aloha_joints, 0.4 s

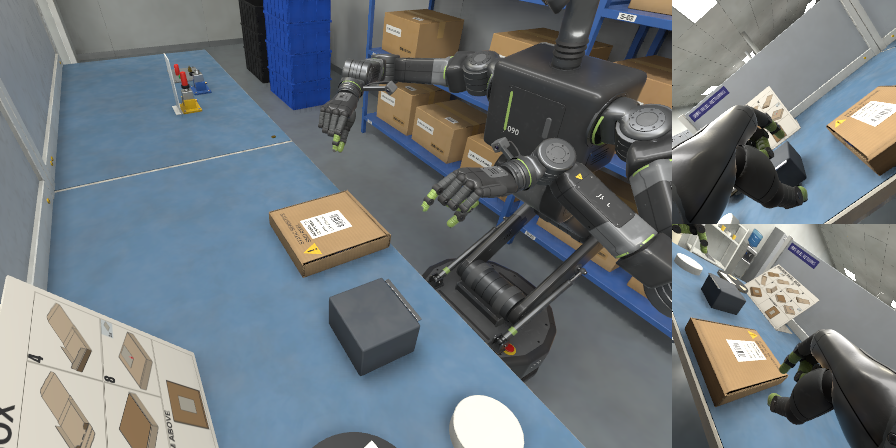R joints 71 69 -53 116 82 -38 3, 540 -209 940, 36 30 -88, 67 58 47, 17, tips 15 25 124, 16 69 126, 6 44 75, -10 40 66, -21 39 59. L joints 61 49 -50 139 14 -76 60, 509 131 946, 60 -13 -79, -77 17 -61, 47, tips 15 -4 125, 16 -89 125, 6 -43 74, -10 -40 66, -21 -39 60. Torso joints 179. Base. Camera 981 538 1386, -40 -67 -62, -87 49 2
[1.072, 0.855, -0.878, 2.431, 0.238, -1.331, 1.054, 0.49, 0.015, -0.004, 0.125, 0.016, -0.089, 0.125, 0.006, -0.043, 0.074, -0.010, -0.040, 0.066, -0.021, -0.039, 0.060, 1.237, 1.211, -0.920, 2.023, 1.430, -0.665, 0.056, 0.18, 0.015, 0.025, 0.124, 0.016, 0.069, 0.126, 0.006, 0.044, 0.075, -0.010, 0.040, 0.066, -0.021, 0.039, 0.059, 0.179, 0.000, 0.000, 0.000]

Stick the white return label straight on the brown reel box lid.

[1.071, 0.853, -0.879, 2.427, 0.237, -1.330, 1.054, 0.49, 0.015, -0.004, 0.125, 0.016, -0.089, 0.125, 0.006, -0.043, 0.075, -0.010, -0.040, 0.065, -0.021, -0.039, 0.060, 1.185, 1.395, -0.877, 2.123, 1.372, -0.586, 0.215, 0.47, 0.015, 0.004, 0.124, 0.016, 0.090, 0.126, 0.006, 0.044, 0.074, -0.010, 0.040, 0.066, -0.021, 0.039, 0.060, 0.179, 0.000, 0.000, 0.000]
